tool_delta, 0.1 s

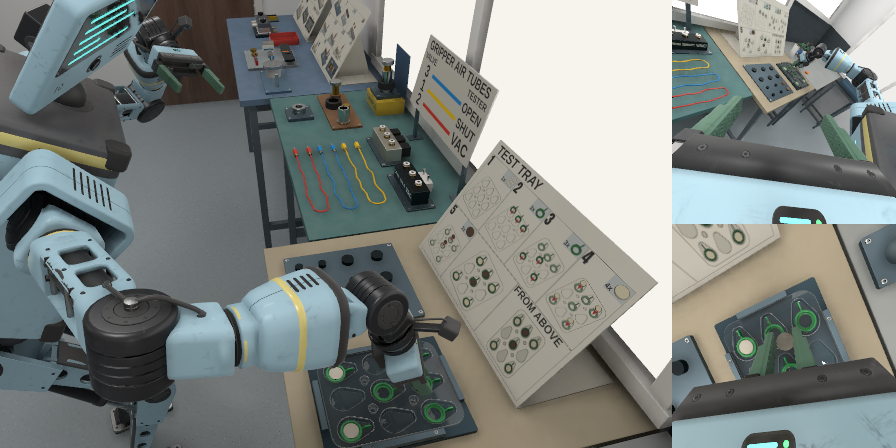R 143 687 444, 42 91 1, 1 0 -100, 24. L -313 438 1038, 65 35 -68, -59 -34 -73, 110. Base. Camera 735, 0 63 78, 100 0 0

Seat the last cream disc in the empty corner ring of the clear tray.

R512529516498501505494 L500500500
